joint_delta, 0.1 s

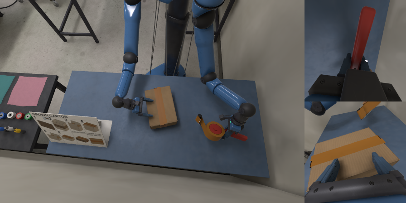R joints -18 41 58 59 -102 92, 550 131 123, -38 76 -53, 89 45 0, 94. L joints 52 30 92 19 -103 52, 481 620 120, 42 4 -91, 90 11 42, 26. Torso joints 619. Base. Camera 782 330 1067, -28 -21 -94, -47 88 -6

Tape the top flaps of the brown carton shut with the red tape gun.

R498498494491504497500 L502519459459480532474 B500500500
